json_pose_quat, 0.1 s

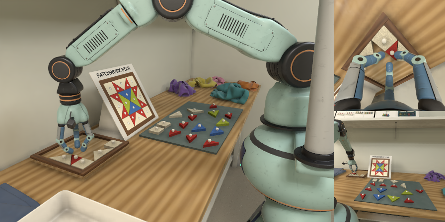R 566 271 66, 0 -1 -100, 96 27 0, 24, tips 0 -20 147, 18 11 147, -17 10 147. Base. Camera 16 740 419, 42 -85 -33, -90 -44 1
{"arm": {"position": [0.566, 0.271, 0.066], "rotation": [0.004, 0.606, 0.796, -0.002], "gripper": 0.024, "thumb": [0.000, -0.020, 0.147], "index": [0.018, 0.011, 0.147], "middle": [-0.017, 0.010, 0.147]}, "base": [0.000, 0.000, 0.000]}

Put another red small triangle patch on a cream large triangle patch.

{"arm": {"position": [0.545, 0.244, 0.079], "rotation": [0.004, 0.602, 0.798, -0.003], "gripper": 0.023, "thumb": [0.000, -0.019, 0.147], "index": [0.017, 0.010, 0.147]}}
